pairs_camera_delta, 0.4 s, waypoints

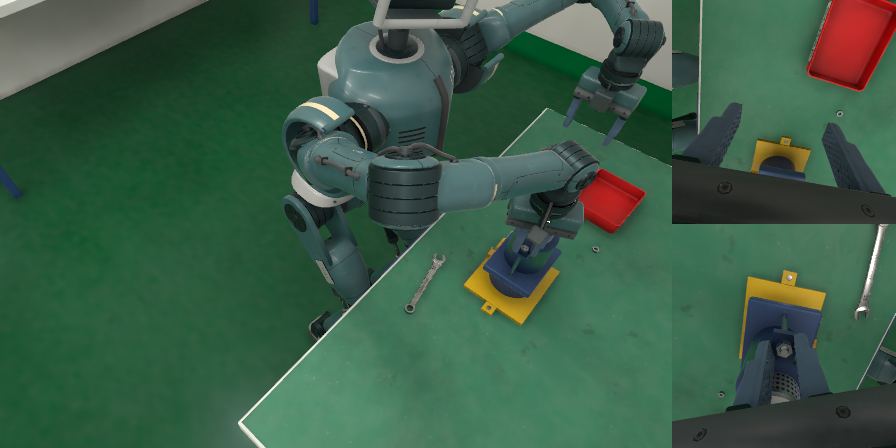R 348 41 879, 0 61 79, -96 -23 18, 21. L 529 -198 1009, -1 61 79, 75 53 -40, 76. Base. Camera 912, 0 -61 -79

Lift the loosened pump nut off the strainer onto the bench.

R: position x=+0 y=+0 z=+0 rotation rx=+0.0 ry=+1.6 rz=+1.8 grip=-21 | L: position x=+0 y=+0 z=+0 | base forward=+0 left=+0 turn_left=+0.0
